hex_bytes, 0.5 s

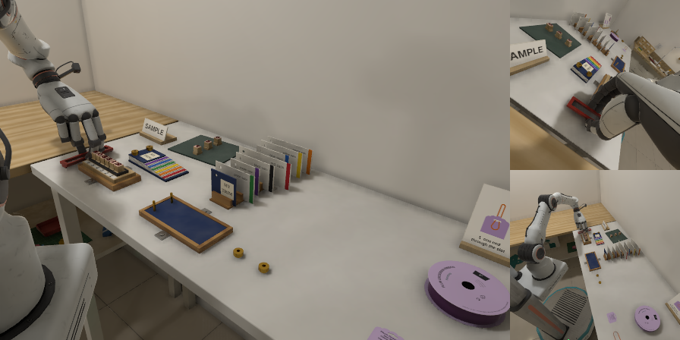R -449 421 932, 4 100 -3, 84 -5 -54, 26, tips 22 43 176, 33 91 178, 9 90 178, -14 57 90, -30 56 81. Base. Camera 444, 2 44 90, 100 -4 0

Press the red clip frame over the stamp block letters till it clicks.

7F284F5CE7E17FF755EAF8008008008008008007FF7F38028038117AD7FC8167C0800800800
